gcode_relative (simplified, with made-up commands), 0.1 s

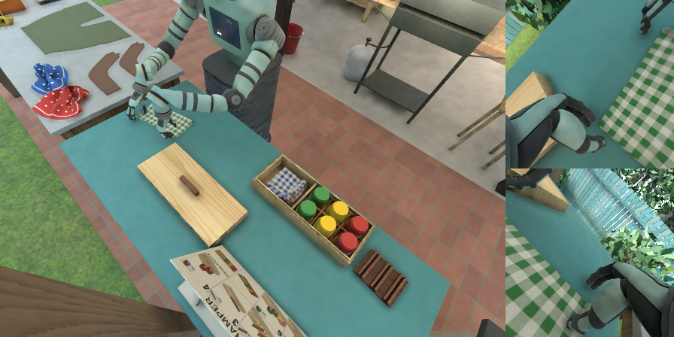R 595 -104 797, 12 3 -99, 97 23 12, 57, tips 13 3 104, 18 72 105, 3 73 105. L 553 114 835, -57 -3 -82, -82 -4 57, 27, tips 13 -19 105, 18 -59 105, 3 -59 105. Base. Camera 883 836 1646, -44 -33 -83, -68 73 7

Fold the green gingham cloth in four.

T1 G91 G1 X0.0 Y0.0 Z0.0 A0.0 B0.0 C0.0 S59.0
